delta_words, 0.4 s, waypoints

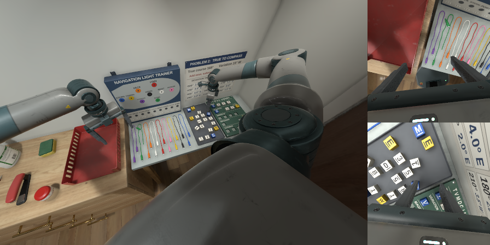R 188 693 649, 0 100 0, 28 0 96, 63. L -326 529 312, 0 100 0, 74 0 67, 128. Base. Camera 751, 0 81 58, 100 0 0

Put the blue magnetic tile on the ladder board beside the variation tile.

R left 143 down 2 near 20 ccw 33 L right 0 tipaway 0 B500500500
